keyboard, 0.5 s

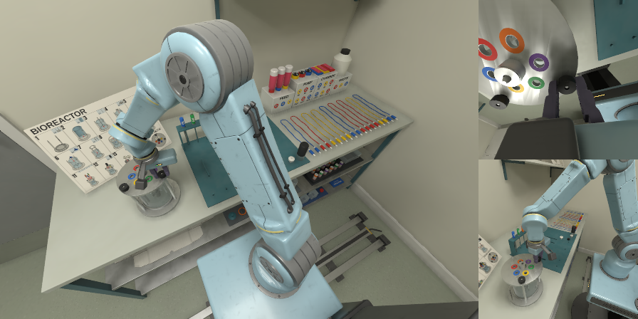R -272 520 358, 0 100 0, 95 0 31, 24. Base. Camera 710, 0 78 63, 100 0 0

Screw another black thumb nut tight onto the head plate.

> d3 w11 e61 x24
